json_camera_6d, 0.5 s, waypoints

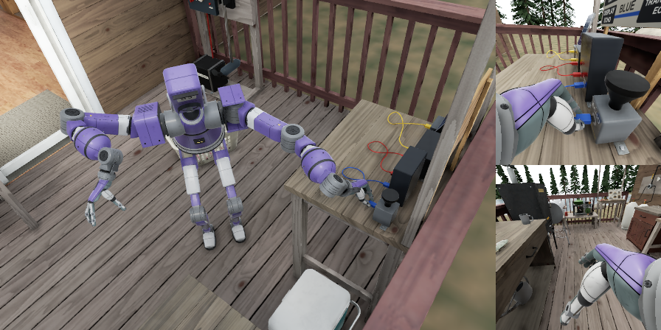R -526 190 1421, 38 89 23, -84 44 -31, 96, tips 15 -12 123, 21 106 124, 4 106 125, -13 107 122. L 477 143 1471, 58 73 36, -49 67 -56, 3, tips 11 -34 124, 16 -60 127, 6 -45 62, -11 -43 56. Base. Camera 1256, -10 -69 -72
{"right": {"position": [-0.526, 0.190, 1.421], "rotation": [0.380, 0.074, -0.922, -0.842, 0.440, -0.312], "gripper": 0.096, "thumb": [0.015, -0.012, 0.123], "index": [0.021, 0.106, 0.124], "middle": [0.004, 0.106, 0.125], "ring": [-0.013, 0.107, 0.122]}, "left": {"position": [0.477, 0.143, 1.471], "rotation": [0.647, -0.145, -0.748, -0.492, 0.670, -0.556], "gripper": 0.003, "thumb": [0.011, -0.034, 0.124], "index": [0.016, -0.060, 0.127], "middle": [0.006, -0.045, 0.062], "ring": [-0.011, -0.043, 0.056]}, "base": [0.000, 0.000, 0.000]}

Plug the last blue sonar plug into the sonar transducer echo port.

{"right": {"position": [-0.525, 0.191, 1.420], "rotation": [0.380, 0.075, -0.922, -0.842, 0.440, -0.311], "gripper": 0.096, "thumb": [0.015, -0.012, 0.123], "index": [0.021, 0.106, 0.124], "middle": [0.004, 0.106, 0.125], "ring": [-0.013, 0.107, 0.122]}, "left": {"position": [0.478, 0.146, 1.469], "rotation": [0.677, -0.193, -0.711, -0.424, 0.687, -0.590], "gripper": 0.000, "thumb": [0.022, -0.075, 0.103], "index": [0.025, -0.017, 0.100], "middle": [0.006, -0.045, 0.062], "ring": [-0.011, -0.043, 0.056]}, "base": [0.000, 0.000, 0.000]}
